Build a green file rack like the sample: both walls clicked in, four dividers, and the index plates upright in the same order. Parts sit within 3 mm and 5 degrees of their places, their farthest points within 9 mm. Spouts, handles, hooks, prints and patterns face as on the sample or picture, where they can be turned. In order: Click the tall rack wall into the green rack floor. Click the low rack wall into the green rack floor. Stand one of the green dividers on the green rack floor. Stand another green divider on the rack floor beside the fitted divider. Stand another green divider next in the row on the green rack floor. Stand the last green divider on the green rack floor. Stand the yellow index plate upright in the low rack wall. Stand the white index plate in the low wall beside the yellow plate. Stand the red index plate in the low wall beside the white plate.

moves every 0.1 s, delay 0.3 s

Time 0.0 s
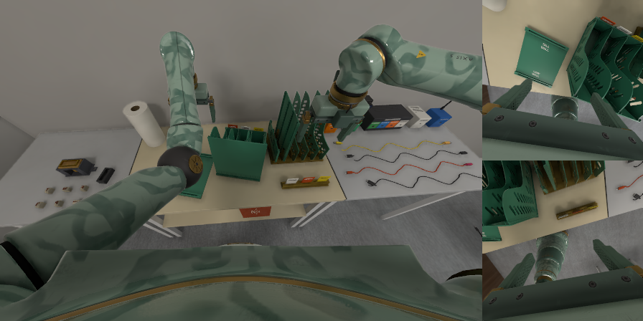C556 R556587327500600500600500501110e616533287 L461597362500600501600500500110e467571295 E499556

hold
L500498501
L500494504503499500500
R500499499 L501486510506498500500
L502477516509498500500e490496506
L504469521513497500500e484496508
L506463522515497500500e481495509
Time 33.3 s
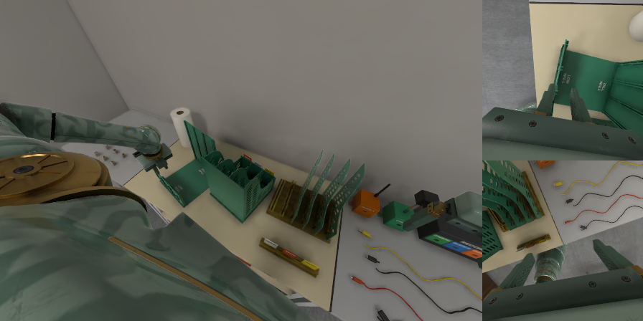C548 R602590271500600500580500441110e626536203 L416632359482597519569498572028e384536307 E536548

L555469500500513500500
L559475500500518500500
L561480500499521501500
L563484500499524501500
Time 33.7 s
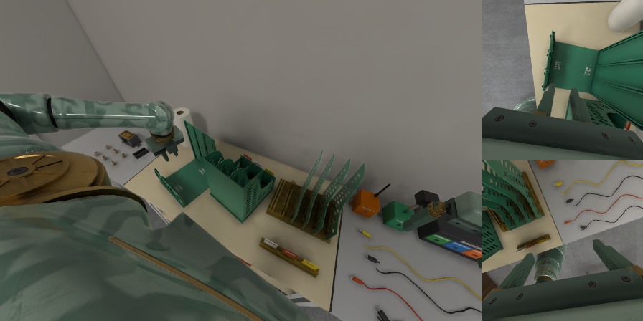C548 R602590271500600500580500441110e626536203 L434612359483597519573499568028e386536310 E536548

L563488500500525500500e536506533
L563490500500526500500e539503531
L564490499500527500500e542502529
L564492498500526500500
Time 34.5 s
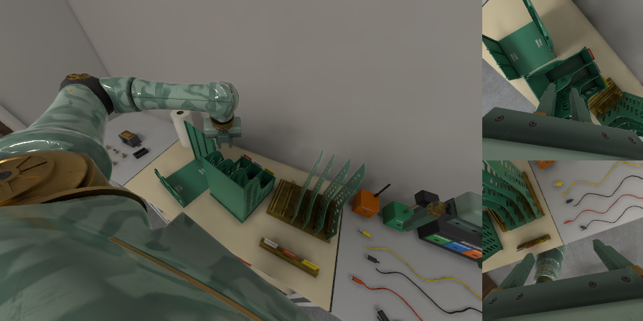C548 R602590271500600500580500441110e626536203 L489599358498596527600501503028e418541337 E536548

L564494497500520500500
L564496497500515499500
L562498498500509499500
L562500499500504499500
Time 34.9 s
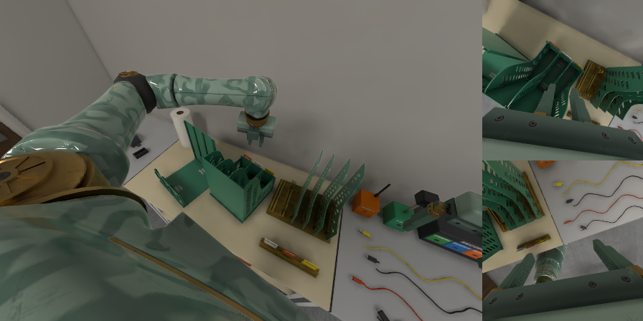C548 R602590271500600500580500441110e626536203 L517595357507596525594502467028e440542344 E536548

L562502499
L562506498
L559512499
L550520499
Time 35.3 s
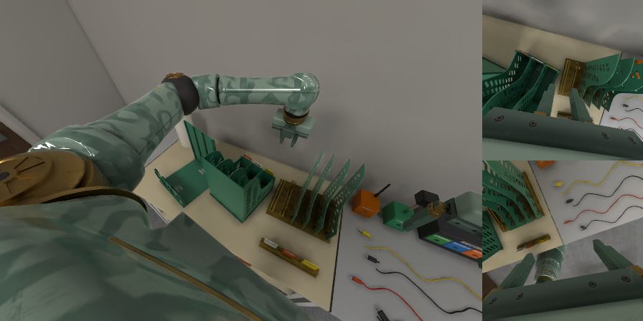C548 R602590271500600500580500441110e626536203 L545594356510597523588502452028e466543343 E536548

L539526500
L524525501
L510521501
L502512502
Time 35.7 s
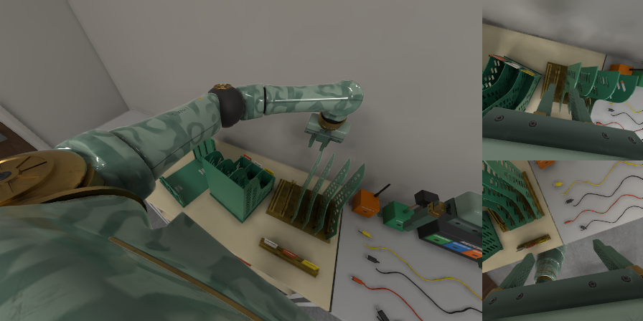C548 R602590271500600500580500441110e626536203 L570599355510597523588502452028e492546332 E536548

L499505502
hold
hold
L500507501
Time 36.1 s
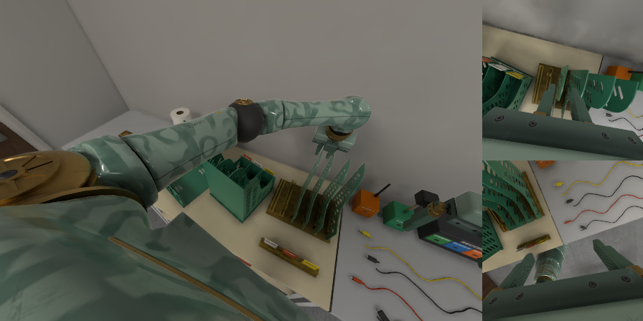C548 R602590271500600500580500441110e626536203 L577608355511597524588502452028e501550325 E536548

L500516502
L500523501
L499527500
L499523500
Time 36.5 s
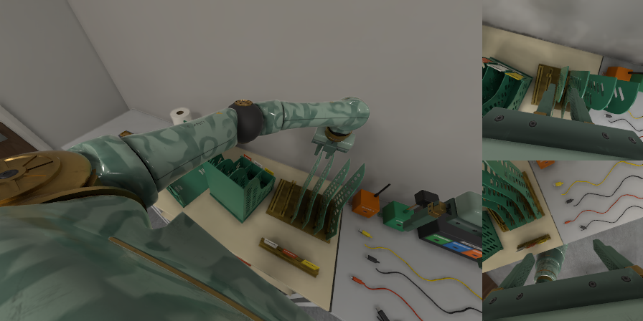C548 R602590271500600500580500441110e626536203 L578609355511596524588501453028e501551325 E536548

L500517500
L500509500
hold
hold
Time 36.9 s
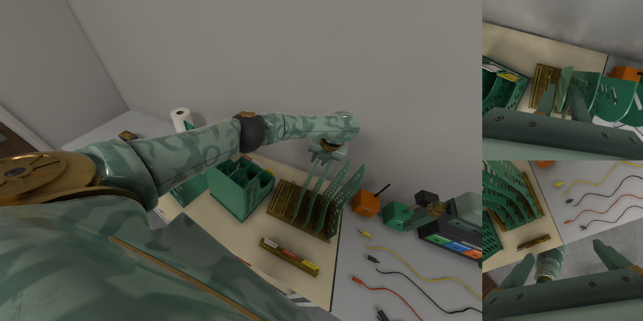C548 R602590271500600500580500441110e626536203 L578620355511596524588501453028e502556322 E536548

L499499500500500499472
hold
L499500500500500500500
hold
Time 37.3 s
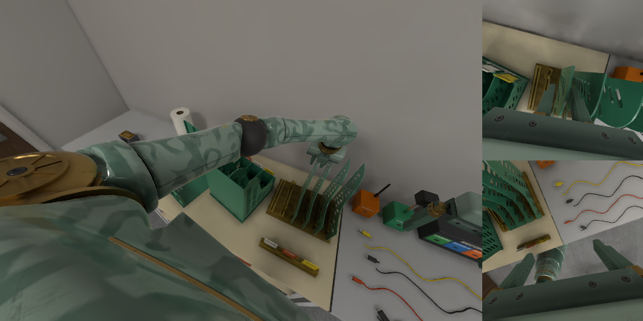C548 R602590271500600500580500441110e626536203 L578623355511596524588501452028e503557321 E536548

L500499500
L500493500
L500486500
L499479499
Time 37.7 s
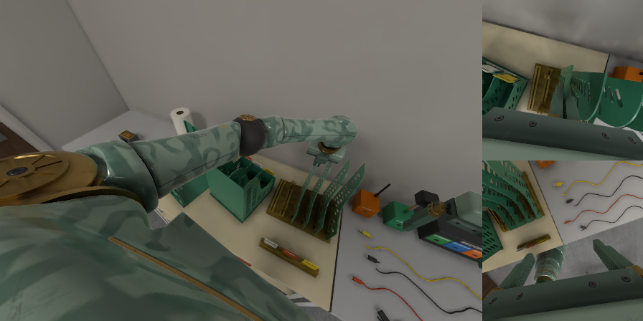C548 R602590271500600500580500441110e626536203 L578622355512596524588501452002e502558322 E536548

L499476498
L500478499
L500484500
L500491500
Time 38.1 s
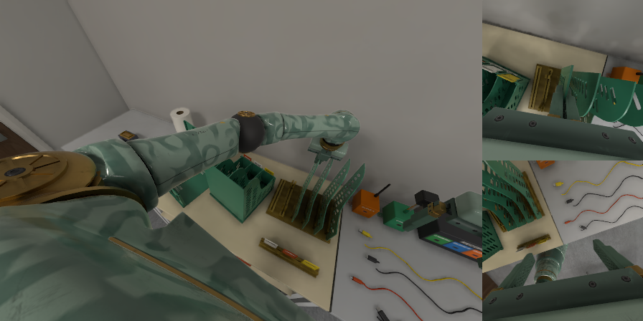C548 R602590271500600500580500441110e626536203 L578617355512596524588501452002e501555323 E536548

hold
hold
L499489499
L498478500e497486506
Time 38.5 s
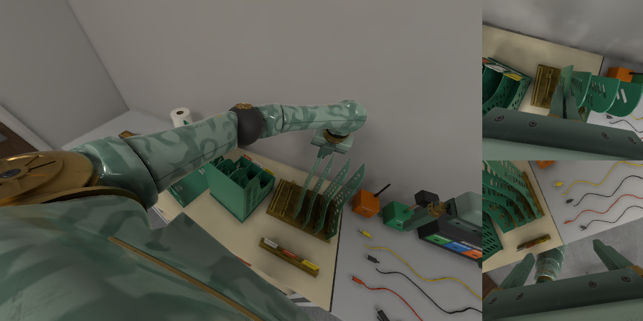C548 R602590271500600500580500441110e626536203 L578610355512596524588501453002e501552325 E536548

L496464501
L493453502
L488446504
L483442506
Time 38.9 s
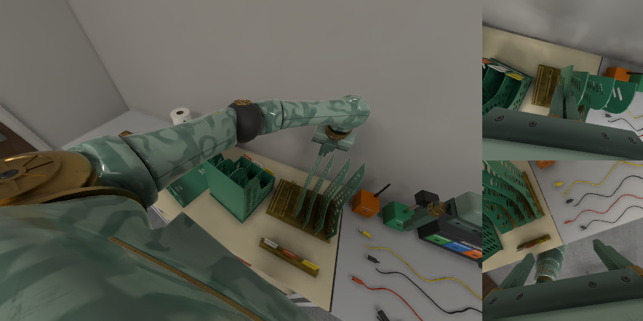C548 R602590271500600500580500441110e626536203 L577606355512596524588501452002e500549326 E536548

L477443508
L471446510
L464450512
L459453514500501500500
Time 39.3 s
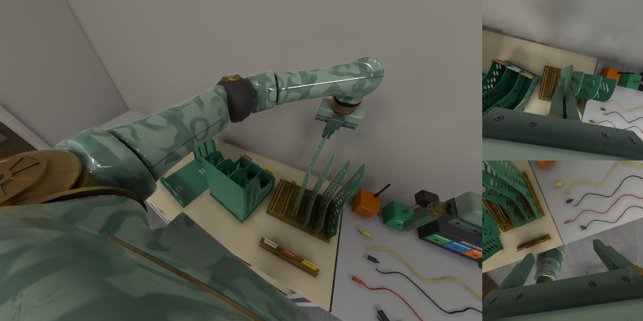C548 R602590271500600500580500441110e626536203 L572583357512596524588501452002e495538331 E536548

L455459516499502500500
L452464517499503500500
L448468518500503500500
L446472518500503501500
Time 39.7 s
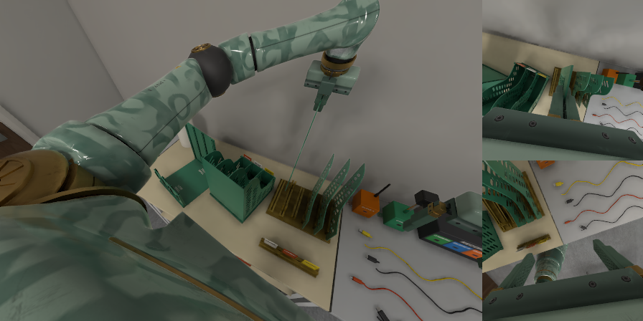C548 R602590271499600500580500441110e626536203 L558561362512596524588501452002e481527338 E536548

L445477518500504501500
L444480519500505500500
L443483520499505500500
L441486520499504500500
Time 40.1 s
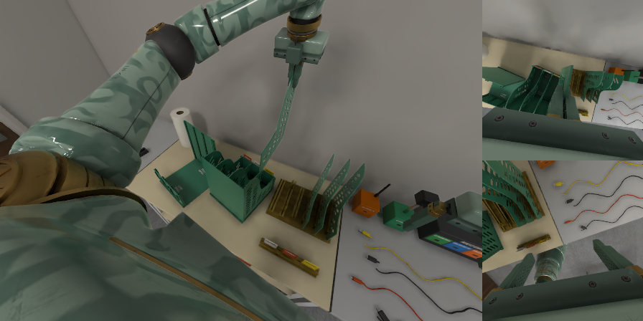C548 R602590271500600500580500441110e626536203 L536547370513596523585501448002e463521342 E536548

L441488520500504500500
L441490520500505500500
L440492520500505500500
L441493520499504500500
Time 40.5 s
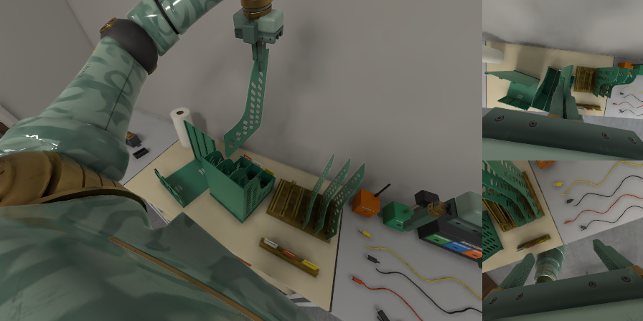C548 R602590271500600500580500441110e626536203 L511540379515597522581501442002e443520342 E536548

L441494519499504501500
L441495519500504501500
L442497519500504500500
L442499519500503500500
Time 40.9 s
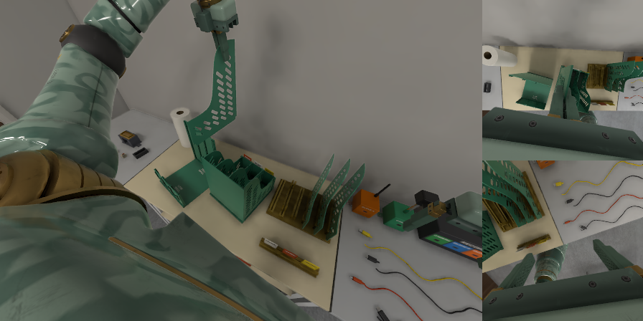C548 R602590271500600500580500441110e626536203 L485536389517597520577500436002e428522340 E536548

L442502520
L441505520
L442511519e494508497
L446518518
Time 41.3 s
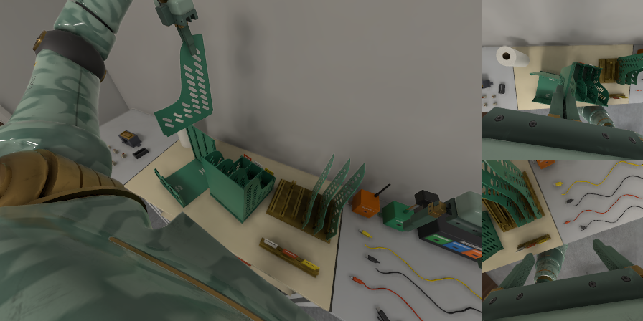C548 R602590271500600500580500441110e626536203 L460535397518597518573500431002e418523336 E536548

L456527515
L467531511
L480528506
L492521502
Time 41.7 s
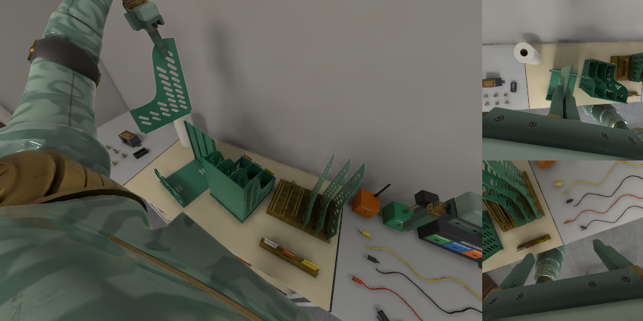C548 R602590271500600500580500441110e626536203 L435540406518597519572500431002e416526335 E536548

L498511500500500500500
hold
hold
hold
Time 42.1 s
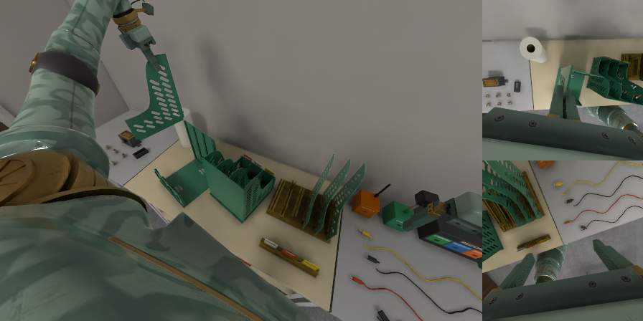C548 R602590271500600500580500441110e626536203 L425552410517597519573500431002e412531334 E536548

L498504500
L497509500
L498509500
L499508500
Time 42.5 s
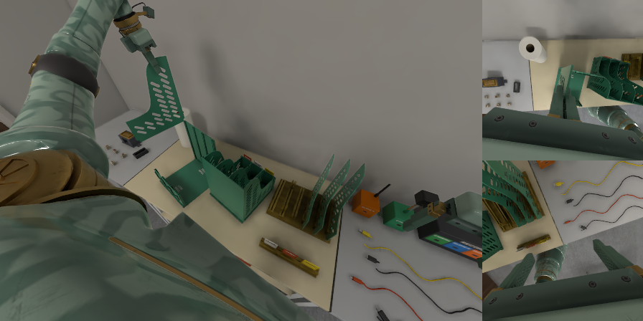C548 R602590271500600500580500441110e626536203 L425553410518597519572500431002e412531334 E536548

L500508499
L500509499
L499513499
L499519499
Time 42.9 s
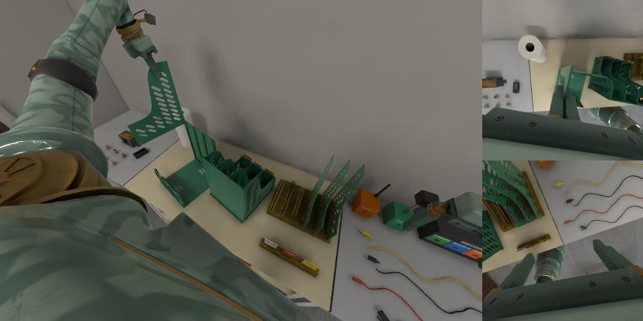C548 R602590271500600500580500441110e626536203 L424558410518597519572500431002e411533333 E536548

L500528499
L500535499
L499541499
L499546499
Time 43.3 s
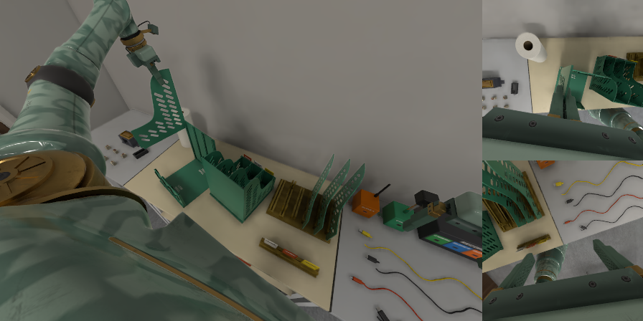C548 R602590271500600500580500441110e626536203 L424566410518597519572500431002e408535332 E536548

L500547499
L500545499500500501500
L499535499
L499524499
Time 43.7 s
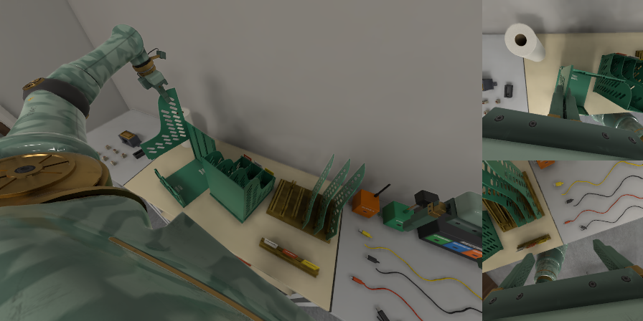C548 R602590271500600500580500441110e626536203 L424585410518597519572500431002e404540329 E536548

L500512499
hold
hold
hold
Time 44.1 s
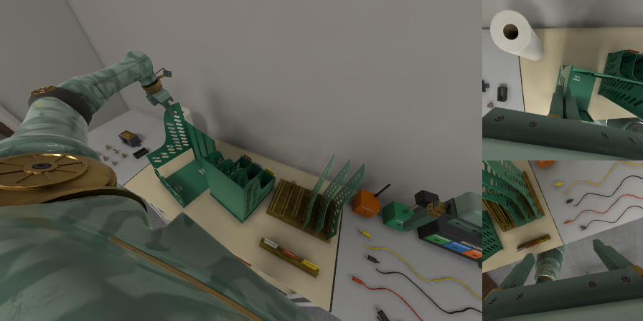C548 R602590271500600500580500441110e626536203 L424600410517597519572500431002e403544328 E536548

hold
L500500500
L501502501
L501505501
L500508500
L500511499
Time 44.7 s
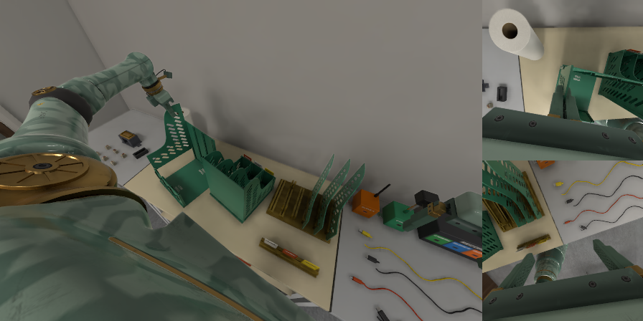C548 R602590271500600500580500441110e626536203 L424600410517597519572500431002e403544328 E536548

L500515499
L500524499500500500500
L500533499
L499535500
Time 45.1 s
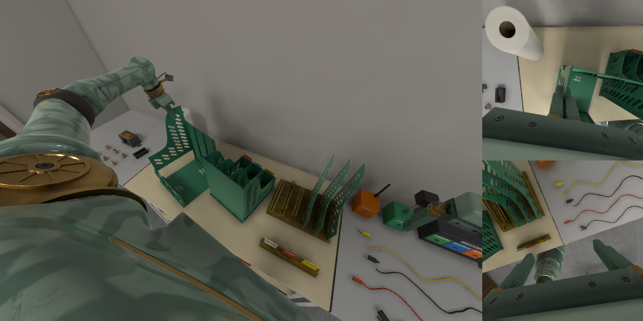C548 R602590271500600500580500441110e626536203 L424604411517597519572500431002e404546328 E536548

L500533499
L500524499
L500514499500500500526
L500506499
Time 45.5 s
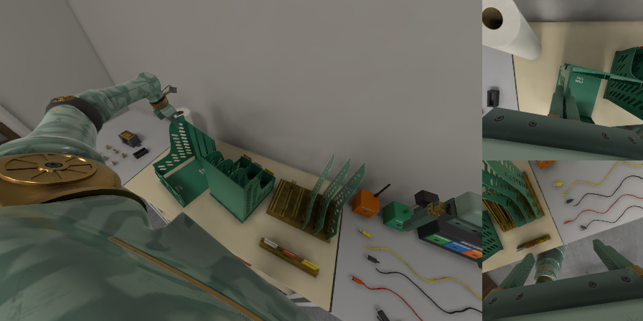C548 R602590271500600500580500441110e626536203 L425617411518597519572500431002e406550329 E536548

L500502499
hold
hold
hold
